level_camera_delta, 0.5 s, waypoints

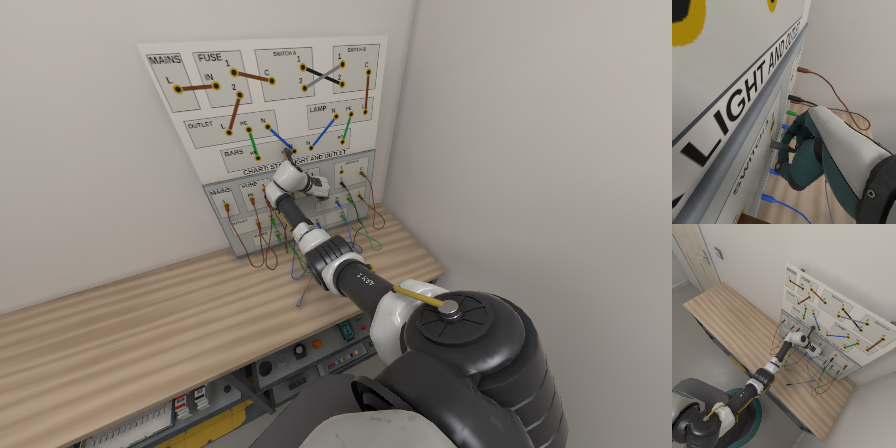R -79 508 718, -18 88 45, 93 0 37, 0, tips 17 36 106, 19 55 109, 7 46 63, -10 43 56, -22 42 51. Base. Head -44 43. Camera 750, 0 68 73, 100 0 0

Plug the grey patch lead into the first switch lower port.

R497497506499500500500t505523484i506478482m500499500r500500499l501501500 B500500500
